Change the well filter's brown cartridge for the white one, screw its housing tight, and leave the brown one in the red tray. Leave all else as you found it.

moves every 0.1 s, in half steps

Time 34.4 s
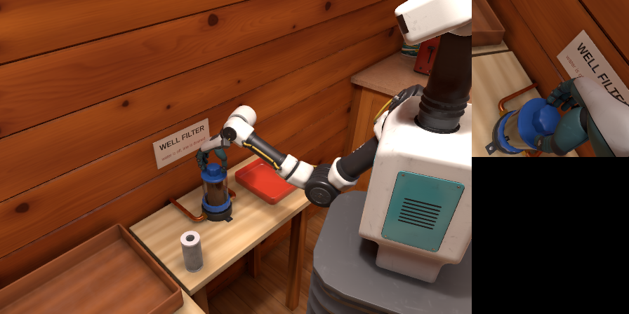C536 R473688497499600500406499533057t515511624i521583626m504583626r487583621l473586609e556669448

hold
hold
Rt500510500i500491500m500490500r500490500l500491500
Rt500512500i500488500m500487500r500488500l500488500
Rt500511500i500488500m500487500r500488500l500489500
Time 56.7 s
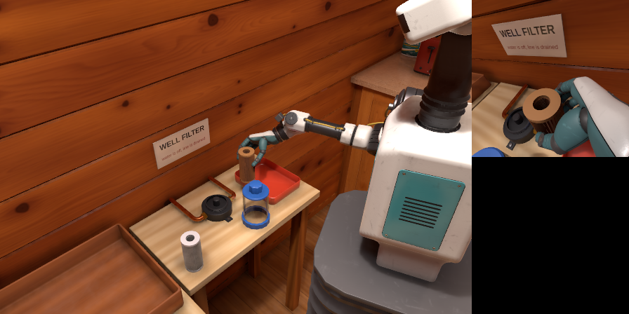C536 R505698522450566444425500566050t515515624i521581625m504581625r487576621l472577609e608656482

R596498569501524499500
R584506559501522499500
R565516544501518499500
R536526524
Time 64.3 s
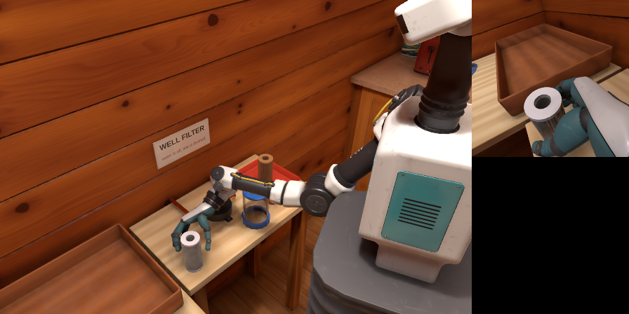C536 R459717437500565424400500500076t515501624i521592625m504592625r487593622l472594607e551668439

hold
hold
Rt500513500i500487500m500488500r500488500l501489502
hold
Rt500512500i500488500m500488500r500488500l500487501
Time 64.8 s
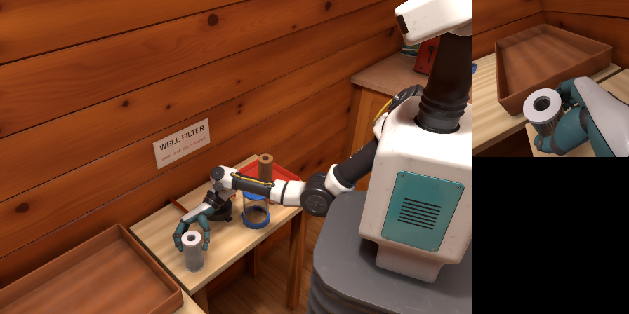C536 R459717437500565424400500500055t515512624i521581625m504582625r487582622l473583610e551668439

Rt500499500i500499500m500500499l500495500
Rt501510500i500496500m500499500
Rt502527496i499488499m500495499
Rt503540489i499479496m500490498
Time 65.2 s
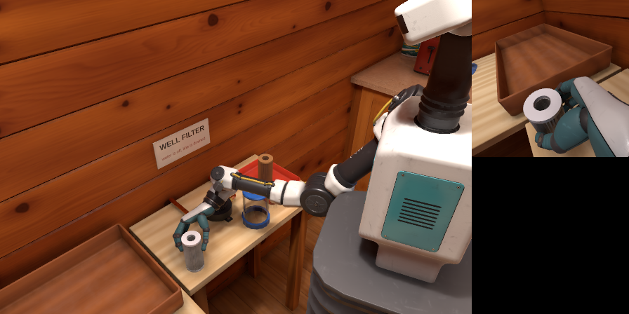C536 R459717437500565424400500500050t516516625i521580626m504582625r487578622l473579610e551668439

Rt503537489m500489498r501493499
R500488497t503539487i499473494m501484496l500495500
R500472497t502538488
R500450497t501536489i499475495m501485497
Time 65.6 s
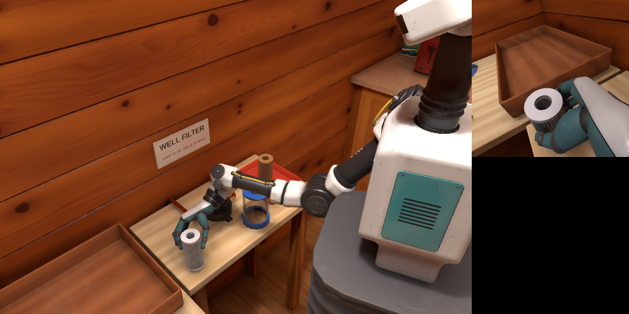C536 R458714437500565424400500500049t516516625i521579625m504580625r487577622l473575610e552669438

R501430499t501534490i500477495m500487497
R505416512500504500500t500530492i500481497m500488498
R511414530500508500500t500527493i500483497m501490498r500496499
R517432557501512499500t499525494i499484497
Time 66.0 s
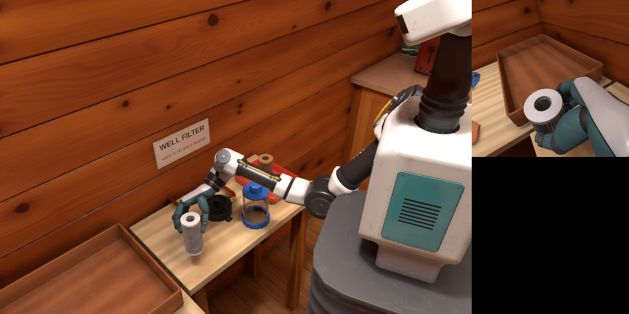C536 R460699441497565424400500504050t516515624i522579625m504580625r487576622l473575610e555670438

R525460583501516499500t500524495i499486498m501491499
R530480600500520500500m500492499r500497500
R532492609501522501500t501525495i499486498
R531494610503524500500t501526495i499485498m500491498
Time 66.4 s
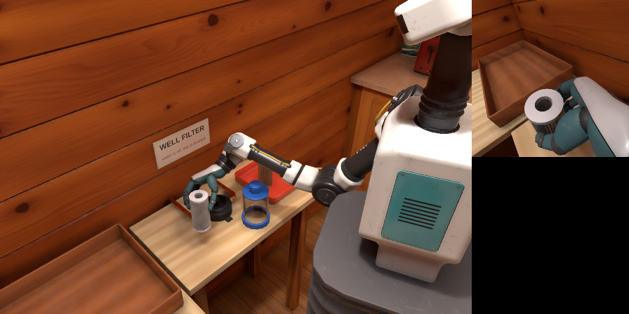C536 R465695462487566426402500517050t515515624i521579625m504580626r487576622l473575610e562671450

R532496609503524500500t501527494i499484497m500490498
R532496606501524499500t501529494i499483497r501496499
R531496608501522499500
R529496603503522500500
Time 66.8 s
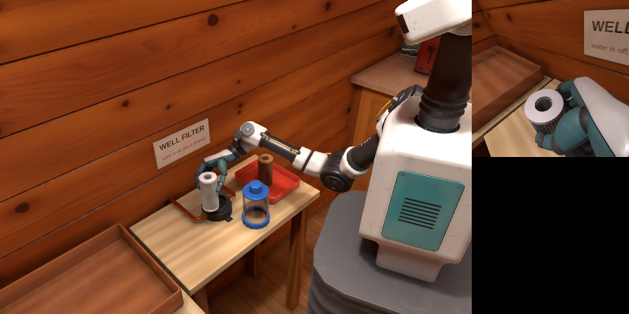C536 R470695484476567430406500533050t515514624i521578625m504580626r487575622l473575610e570668463

R527498595503520500500i500483497
R521508570501516501500
R514518542500510500500
R505520514
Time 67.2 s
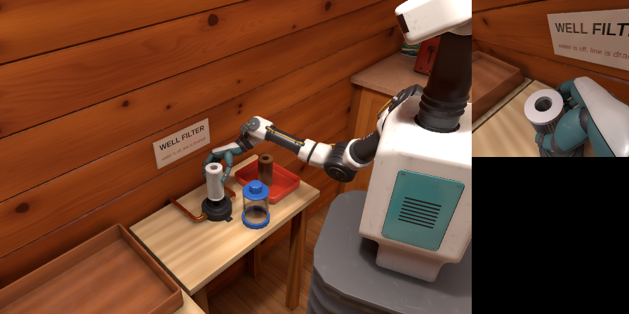C536 R474698498469567433409500542050t515514624i522578626m504580626r487575622l473575610e574665470

R501508501
hold
hold
hold
R500506497503500500500
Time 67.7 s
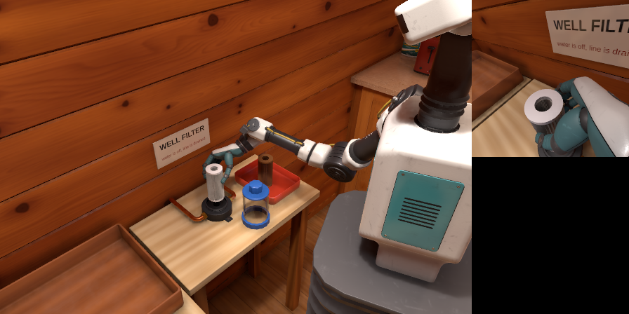C536 R474699498469567433409500542050t515514624i522578626m504580626r487575622l473575610e574665470

R500514497506500500500
R499522496
R500522497
R500524497
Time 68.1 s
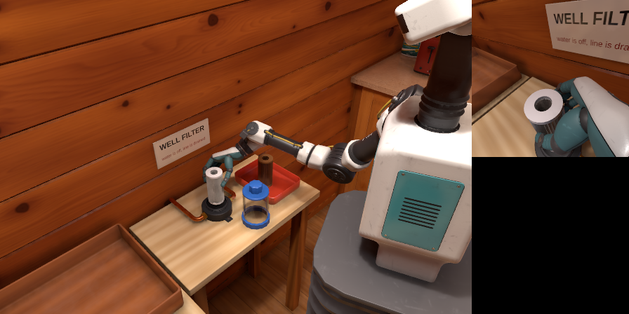C536 R473703498469568434409499542050t516514624i522578626m504580626r487575621l473575610e573665469

R503526497
R503534497t498528494r500498500
R503538497
R504538496t496529493
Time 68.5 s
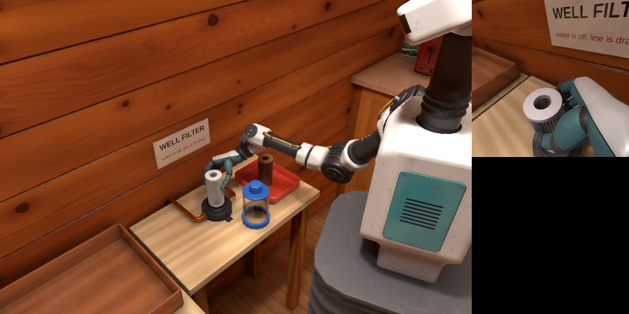C536 R473707498468568434409498542050t518515624i522578626m504579625r488575621l473575610e571665469

R504534496
R504526496
hold
Rt499530493r500496500
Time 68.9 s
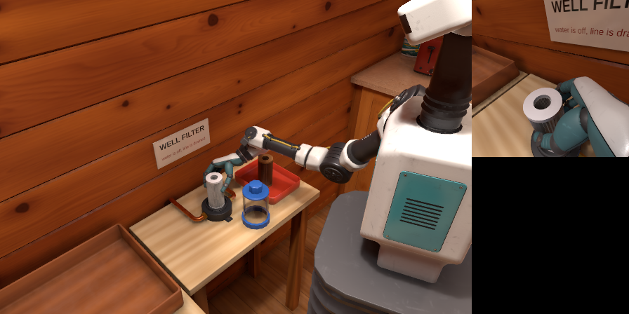C536 R473709498468568434409498542049t518515624i522578625m504579625r487575621l473575610e570664468

hold
hold
R502508496t499515498i499492499m500495499r500499500
R502500496t499500500i499500500m500500501r500501500
R500498497t499498500i500502500m500502500r500503500l500502500
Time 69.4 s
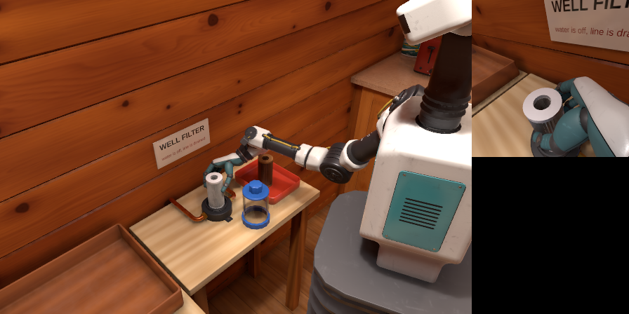C536 R473709498469569434409498542052t519513624i522580626m504580626r487575622l473575610e571665468

R502494496501502499500t500496500i500504500m500504500r500505500l500505500
R502478496506502497500t499490500i500510500m500510500r500514500l500513500
R502458496512500495500t497481499i499517500m500517500r500518500l500520496
R500436494516500491500t497486500m500513500r500517500l500516496
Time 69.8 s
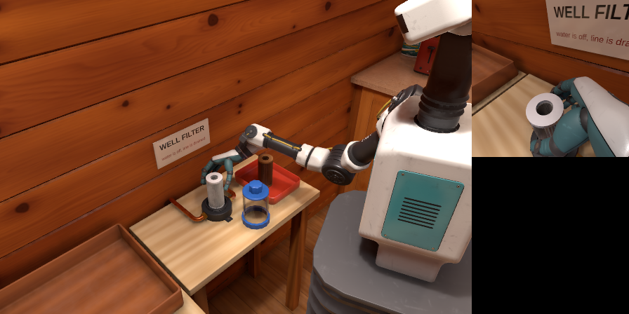C536 R473705498470573438409499542081t517498624i522594626m504594626r487592622l473592608e572666468

R502422493522500488500t498494500
R510412488529500487500l500503499
R525416483533498483500t499501500
R555434471539500480500
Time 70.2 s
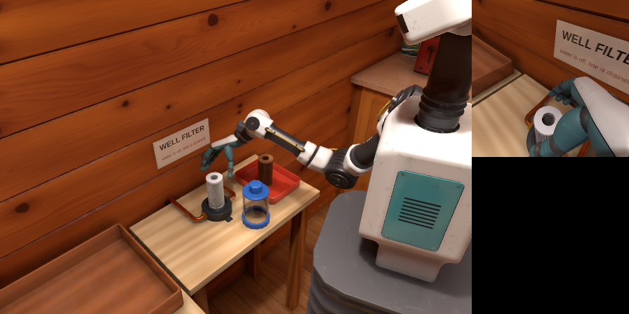C536 R477689497478586454409499542087t515496624i521598626m504598626r487598622l472598606e574668465

R584456461543500479500
R604474454546500477500
R605480452545498478500
R597484455542498478500
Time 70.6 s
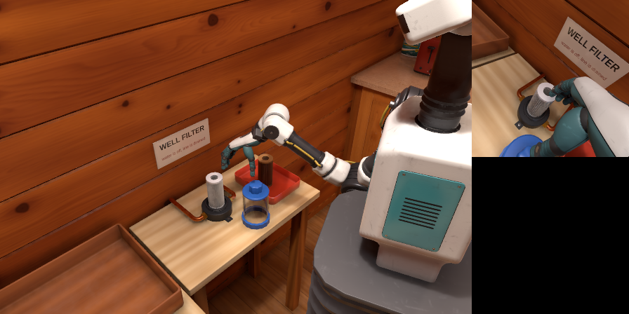C536 R497684490491598484410498543087t515496624i521598626m504598626r487598622l472598606e584675456

R585488460536498480500
R561500472526498484500
R536512483516498491500
R515514492
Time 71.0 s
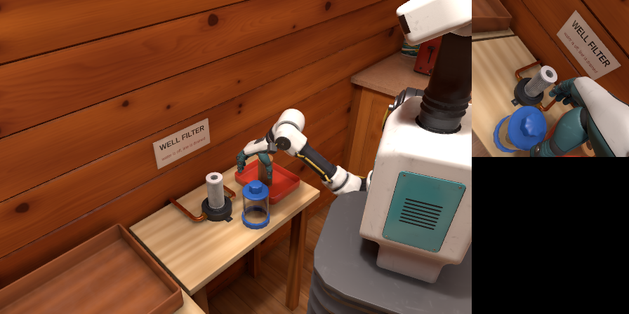C536 R509685486499600500409499542087t515496624i521598626m504598626r487598622l472598606e589679444

hold
R499500499500500497500
hold
hold
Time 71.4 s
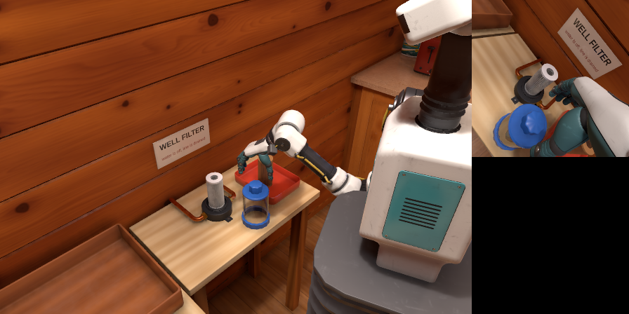C536 R509685486500600500409500542087t515496624i521598626m504598626r487598622l472598606e589679443

hold
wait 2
R497498497
hold
hold
